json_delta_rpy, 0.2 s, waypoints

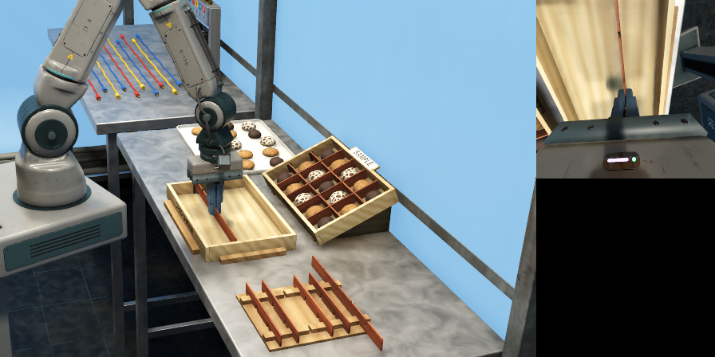R 321 -237 898, 0 0 -100, -94 34 -1, 2. Base. Camera -678 -1529 1706, 61 68 -41, 76 -65 4

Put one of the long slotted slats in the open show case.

{"arm": {"position": {"x": 0.0, "y": 0.0, "z": -5.1}, "grip": 0.00}}
